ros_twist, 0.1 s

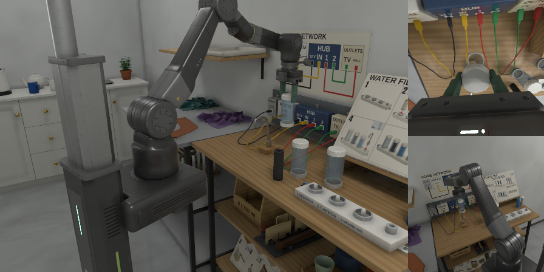R 688 -96 1032, 0 0 -100, -29 -96 0, 56. Base. Camera -503 -806 1344, 66 68 -33, 71 -71 -3

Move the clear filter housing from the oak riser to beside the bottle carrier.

twist: {linear: {x: -0.002, y: 0.001, z: -0.045}, angular: {x: 0.00, y: 0.00, z: 0.00}}
gripper: {position: 0.050}
cmd_vel: {linear: {x: 0.000, y: 0.000}, angular: {z: 0.00}}
